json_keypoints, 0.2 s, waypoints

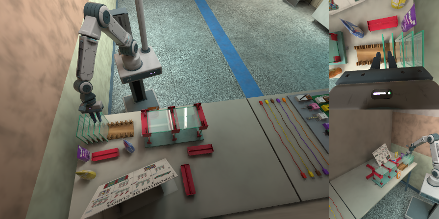R 533 -319 1044, 37 -8 -92, -22 -98 0, 20. Base. Camera 1059 -78 1825, -50 17 -85, 35 94 -1
{"arm": {"points": [487.9, -308.8, 1155.2, 537.0, -299.2, 1044.4, 528.4, -337.8, 1044.3]}, "base": [0.0, 0.0, 0.000]}

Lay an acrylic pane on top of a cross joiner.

{"arm": {"points": [487.9, -309.0, 1148.7, 536.7, -299.4, 1037.7, 528.2, -338.1, 1037.7]}, "base": [0.1, 0.0, 0.000]}
